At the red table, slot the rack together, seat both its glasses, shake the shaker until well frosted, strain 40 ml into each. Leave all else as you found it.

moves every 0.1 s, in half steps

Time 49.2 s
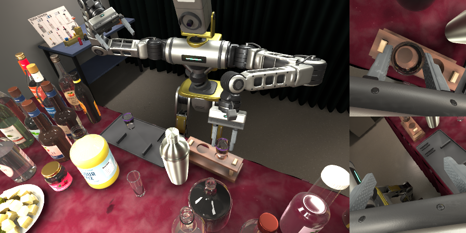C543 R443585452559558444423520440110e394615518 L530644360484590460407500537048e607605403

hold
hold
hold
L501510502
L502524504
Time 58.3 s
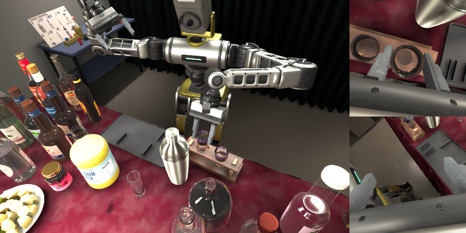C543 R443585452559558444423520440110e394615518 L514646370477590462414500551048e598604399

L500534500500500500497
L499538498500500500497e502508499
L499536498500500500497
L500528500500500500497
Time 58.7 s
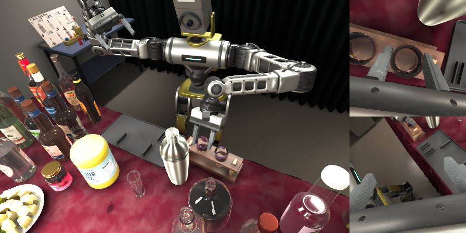C543 R443585452559558444423520440110e394615518 L513654369477590462414500551048e598607399

L501522502500500500497
L500516500500500500497
L500508500500500500497
hold
hold
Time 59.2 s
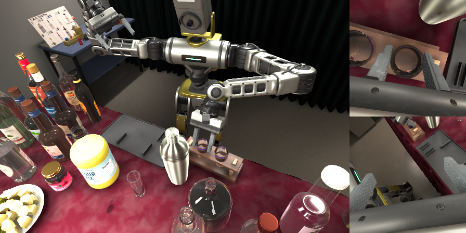C543 R443585452559558444423520440110e394615518 L514656370477590462414500551048e598608398

L500502500500500500513
hold
hold
hold
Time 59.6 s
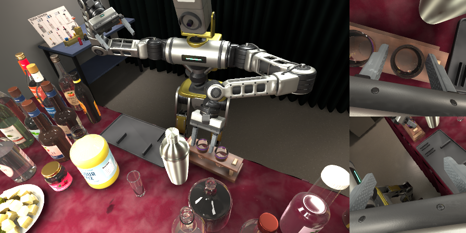C543 R443585452559558444423520440110e394615518 L514656370477590462414500551061e598608398

L502492504
L506478508
L505458511495502503500
L500438513487504509500
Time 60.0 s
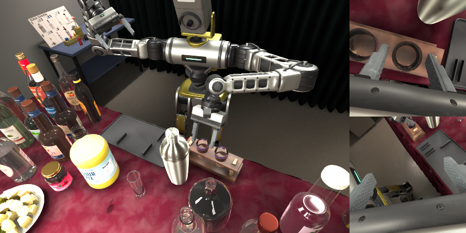C543 R443585452559558444423520440110e394615518 L514650371475588460415500552061e599607399

L488442503475504517540
L472460485466506526540
L462478472459510529540
L458482469455512531513
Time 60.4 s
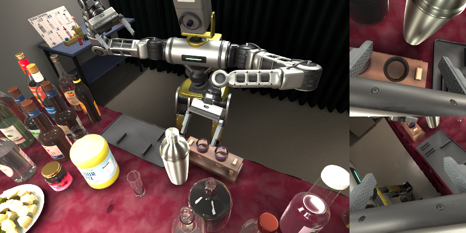C543 R443585452559558444423520440110e394615518 L508642368458569441418499557110e603607401

L457482472455510531500e511528499
L460482473457510530500
L465484479464510527500
L475488485474508519500
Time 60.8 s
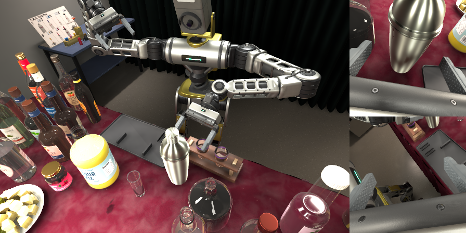C543 R443585452559558444423520440110e394615518 L500639363442540429422499563110e604614400

L487490491483504511500
L496496495491500504500
hold
L500500500
hold
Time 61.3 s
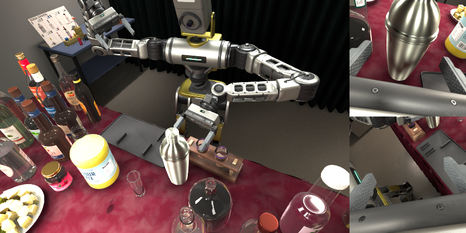C543 R443585452559558444423520440110e394615518 L499638362440534427423500564110e604617400

L495502494
L488506486
L479512475
L470518461e469504486
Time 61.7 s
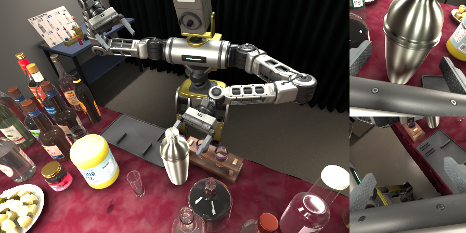C543 R443585452559558444423520440110e394615518 L496640358440534427423500563110e602618399

L464520458e466502485
L465520457
L472518465501500502500
L479512475
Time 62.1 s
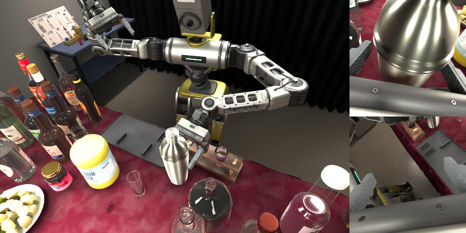C543 R443585452559558444423520440110e394615517 L489644350440534427423500563110e594619396

L486508485
hold
L499500498500500500460
L503498501500500500460
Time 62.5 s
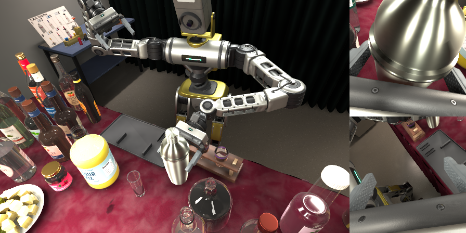C543 R443585452559558444423520440110e394615517 L488644348440534428423500564092e592620395

L503498501500500500460
L500500500500500500460
L500500500500500500490
L500500500500500500490
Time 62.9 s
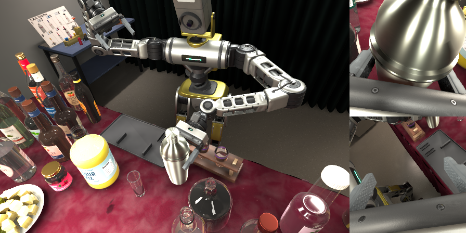C543 R443585452559558444423520440110e394615517 L488644349440534427423499564085e593620395

L500500500500500500490
hold
L500490500
L500474500
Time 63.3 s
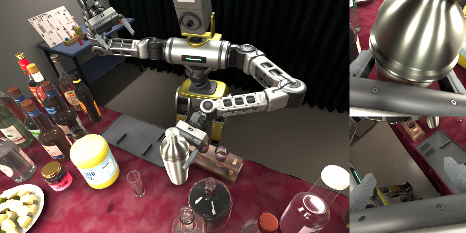C543 R443585452559558444423520440110e394615518 L488644348440535428423499564085e593620395

L500444500
L501416502497500499500e502450504
L503402505491500491500e501434506
L509406513480502477500e495432509
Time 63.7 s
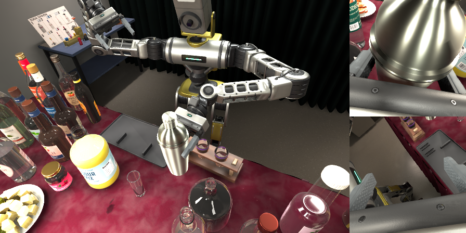C543 R443585452559558444423520440110e394615518 L489627349442534426423506563085e593611396

L514426520469502464500e492440511
L516448523460500455500e489446510
L517464525455500449500e487452511
L519466524454500447500e490454512
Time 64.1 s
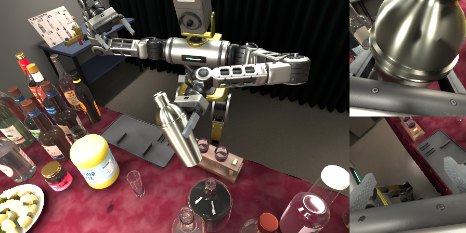C543 R443585452559558444423520440110e394615518 L492616354453529417433550555085e591599398

L519466524456500446500e486454513
L517464525455502449500e487454515
L515466526455502449500e488456517
L517464525454500447500e489456519
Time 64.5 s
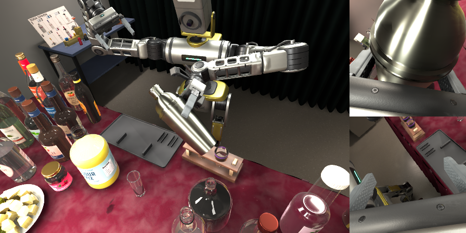C543 R443585452559558444423520440110e394614518 L496609359462516409461586532085e588589401

L517464525457500448500e490458520
L515464526460500450500e494460523
L511470523466500459500e496466520
L508480516475500472500e498478514
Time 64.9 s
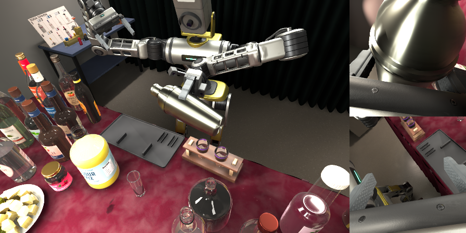C543 R443585452559558444423520440110e394615518 L499602365465503406493600506085e587581406

L504488509486500485500
hold
hold
hold
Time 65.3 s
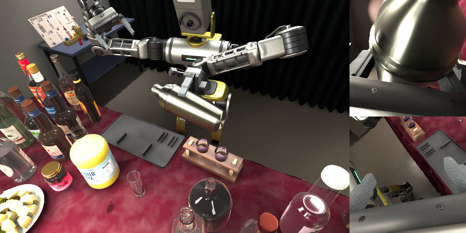C543 R443585452559558444423520440110e394615518 L499602365465501406497600502085e586579407

L444496554498522501500
L419494584498534501500
L537498484499488498500e520500504
L659504375502442499500e575514508
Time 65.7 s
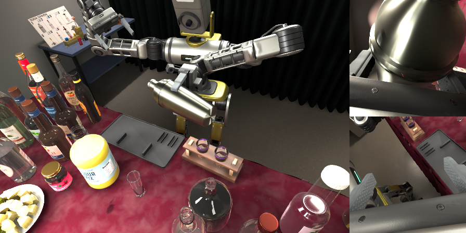C543 R442585453559557443423521440110e394615518 L500601367466501406498600502085e584578407

L550502460501486502500e524504504
L381496598499546503500e444484499
L456494537499512498500e480492501
L621502405501452497500e555516504
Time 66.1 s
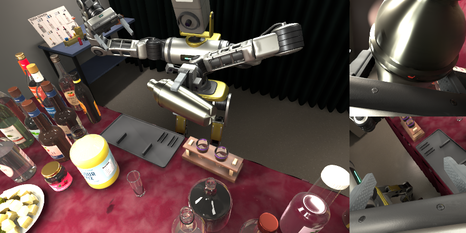C543 R441585453559557443423521440110e394615518 L499601367466501406498600502085e585578407

L550502462501486502500e522508500
L387496596499546503500e445486496
L452494539497512499500e479492499
L615502408498454496500e554514505
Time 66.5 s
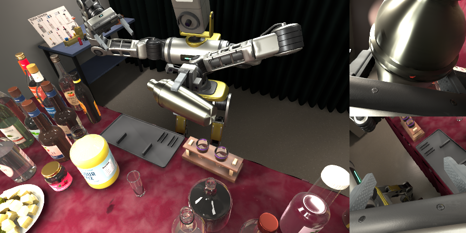C543 R441585454559557443423521440110e394615518 L499601367466501406498600501085e584578407

L550502462500488500500e523506502
L387496596501546502500e445484498
L451494542499512498500e479492499
L615504408501454497500e553516503
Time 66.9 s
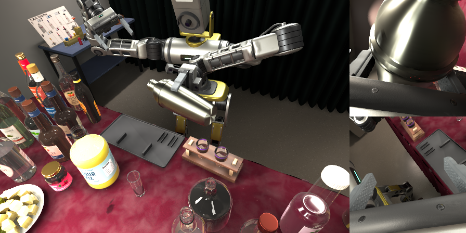C543 R441585454559557443423521440110e394615518 L499601367466501406498600502085e584578407

L550502460501488502500e523506502
L387496596499546503500e445484498
L450492542497514499500e479492499
L614502409499456498500e555516502
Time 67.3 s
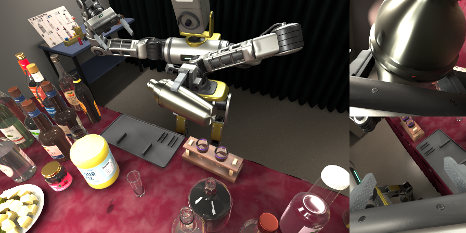C543 R440585454559557443423521440110e394615518 L499601367466501406498600502085e585578407

L550502462501488502500e523506502
L388496598501546502500e444484499
L451492542499512498500e478492500
L615502408498454496500e553516503
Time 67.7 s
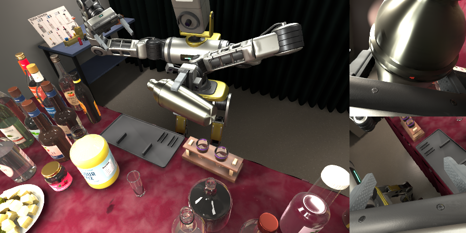C543 R441585454559557443423521440110e394614518 L499601367466501406498600502085e585578407

L550504460500488500500e522508500
L387496596499546503500e444484499
L450492542497512499500e478492500
L614502409499454498500e553516503
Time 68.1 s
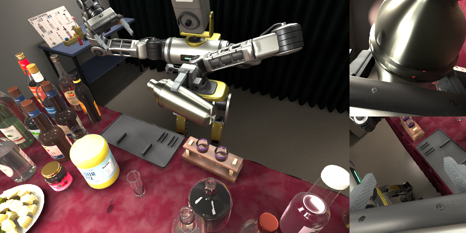C543 R441585454559557443423521440110e394615518 L499601367466501406498600501085e584578407

L550502460501488502500e523506502
L388496598501546502500e445484498
L450494544499514498500e480492501
L614504409498456496500e553516503
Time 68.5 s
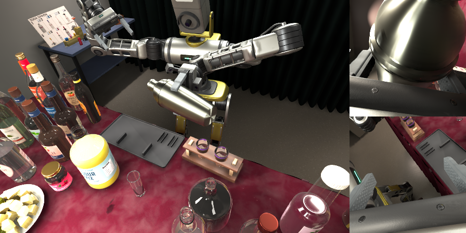C543 R441585454559557443423521440110e394615518 L499601367466501406498600502085e585578407

L550502460500488500500e522506500
L388496595499544503500e443484497
L451492542497512499500e478492500
L614502409501454497500e555516504
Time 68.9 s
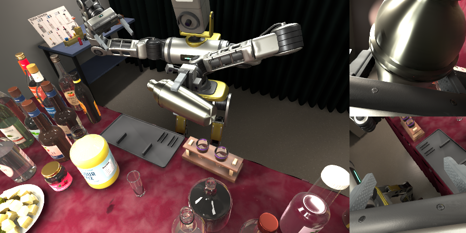C543 R440585454559557443423521440110e394615518 L499601367466500406498600501085e584578407

L550502462501488502500e525506501
L389496597499546503500e445484498
L451494542497512499500e479492499
L613504407501454497500e554516505
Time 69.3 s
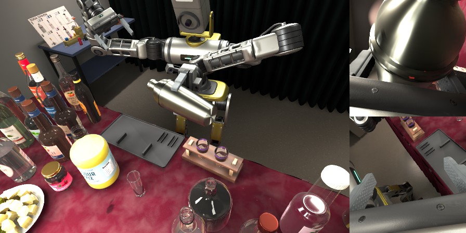C543 R441585454559557443423521440110e394614518 L499601367466501406498600501085e584578407

L550502460500488500500e523506502
L388494598498546501500e447484497
L450492544499514498500e479492499
L614504409501456497500e554516505
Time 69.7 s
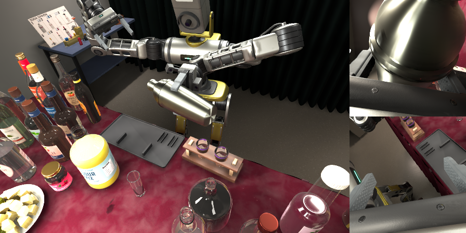C543 R441585454559557443423521440110e394615518 L499601367466501406498600502085e584578407

L550502460501488502500e523506502
L388496595499546503500e444486499
L451492542497512499500e478492500
L614504409501454497500e553516503
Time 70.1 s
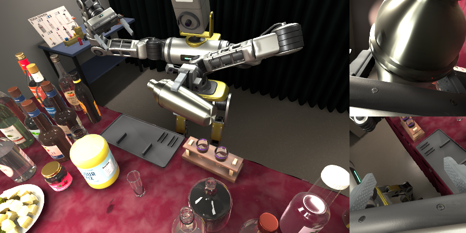C543 R441585454559557443423521440110e394615518 L499601367466501406498600501085e585578407

L550502462501488502500e522506500
L388496598499546503500e445484498
L451494542497512499500e478492500
L613504407500454496500e553516503
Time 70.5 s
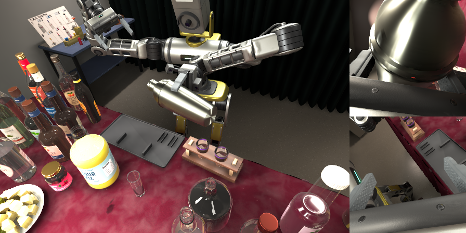C543 R441585454559557443423521440110e394615518 L499601367466500406498600501085e584578407

L550502460500488500500e525506501
L369494614499554503500e437482498
L333486642498558501500e421478498
L427494565
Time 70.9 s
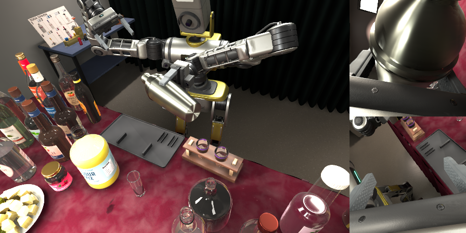C543 R441585453559557443423521440110e394615518 L483601380447501415498600502085e580577407

L501500502500504500500
hold
L517498485500492500500
L616502401499454498500e559514502
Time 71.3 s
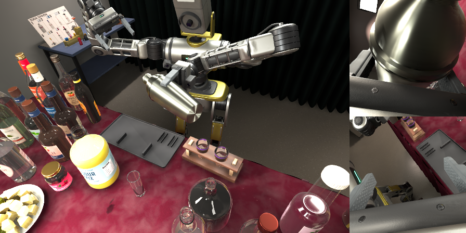C543 R442585453559558444423520440110e394615518 L488601376451501413498600502085e580577407

L694506341500430500500e592524506
L553502458501484502500e528506502
L379494604498544501500e440484496
L453494541499512498500e478492500
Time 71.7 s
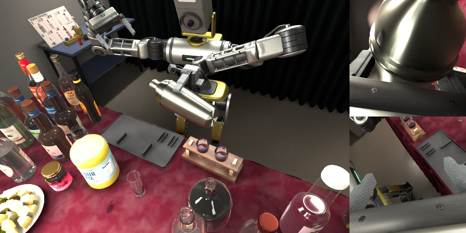C543 R442585452559558444423520440110e394615517 L492601374455500411497600502085e585578407

L618504405501454497500e555516504
L550502460501488502500e523506502
L385496597499546503500e445484498
L451492542497512499500e479492499
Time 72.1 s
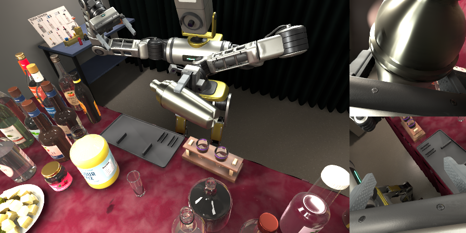C543 R443585452559558444423520440110e394615517 L492601373455501411497600502085e585578407

L615502408498454496500e555516502
L550502462500488500500e525506501
L388496598501546502500e445484498
L450492542499514498500e479492499
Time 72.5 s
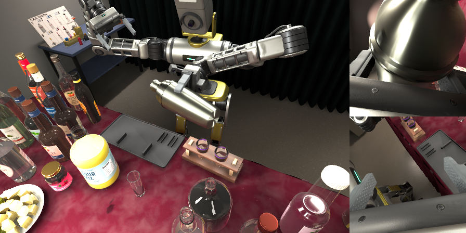C543 R443585452559558444423520440110e394615517 L492601373455501411497600502085e585578407

L614504409499456498500e553516503
L550504460501488502500e523506502
L388496595499546503500e444484499
L451492542497512499500e479492499
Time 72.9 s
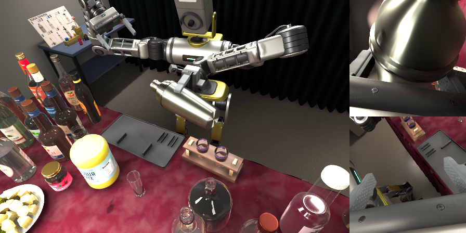C543 R443585452559558444423520440110e394615517 L492601373455500411497600502085e585578407

L615502408501454497500e554516505
L550502460500488500500e523506502
L387496596499546503500e445484498
L450492544497512499500e479492499
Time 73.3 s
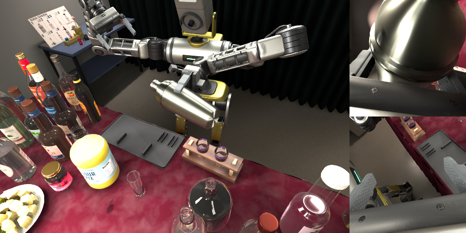C543 R443585452559558444423520440110e394615517 L492601373455500411497600502085e585578407

L614504409501454497500e553516503
L550502460501488502500e523506502
L387496596499546503500e445484498
L452492543499512498500e479492499
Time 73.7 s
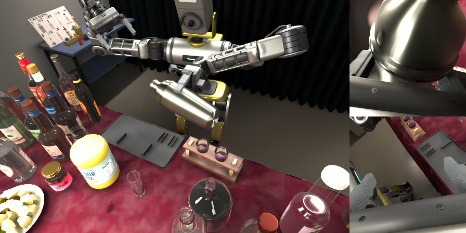C543 R443585452559558444423520440110e394615517 L492601373455500411497600502085e585578407

L615502408500454496500e555516502
L550502460500488500500e523506502
L387496596499546503500e445484498
L450492542497512499500e479492499
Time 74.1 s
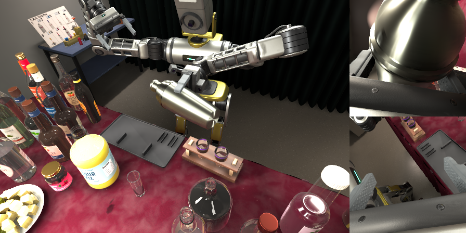C543 R443585452559558444423520440110e394615517 L492601373455501411497600502085e585578407

L614504409499454498500e553516503
L550504462501488502500e523506502
L388496598501546502500e450482498
L451492542499514498500e480492501
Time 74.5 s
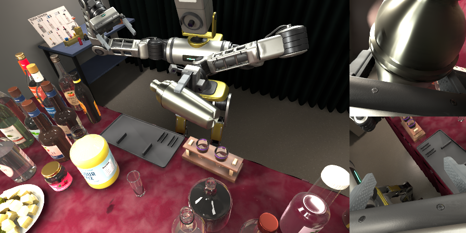C543 R443585452559558444423520440110e394615517 L492601373455501411497600502085e585578407

L614502409498454496500e553516503
L550502460500488500500e522506500
L387496596499546503500e445484498
L451492542497512499500e480492501
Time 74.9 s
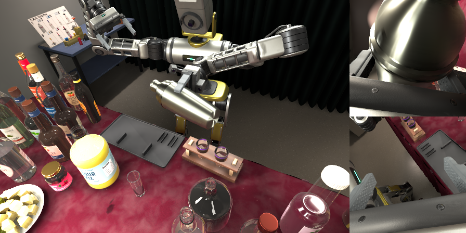C543 R443585452559558444423520440110e394615517 L492601373455500411497600502085e585578407

L614504409501454497500e554516505
L550502462501488502500e525506501
L389496597499546503500e447484497
L451492542497512499500e479492499
